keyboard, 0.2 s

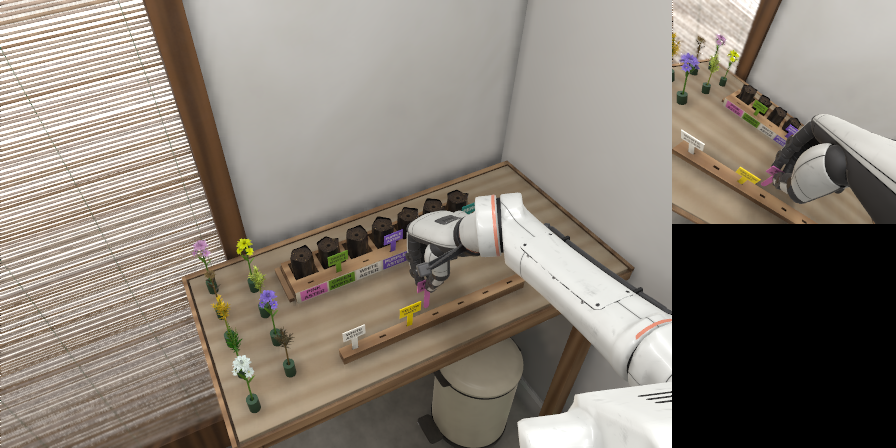R 116 786 665, -2 100 2, -39 -3 92, 0, tips 21 57 176, 34 75 178, 8 77 177, -14 59 81, -31 59 73. Base. Camera 918, -5 68 73, 100 8 0

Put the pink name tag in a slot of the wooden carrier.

> a40 r7 w15 i1 ring 0 1 -1
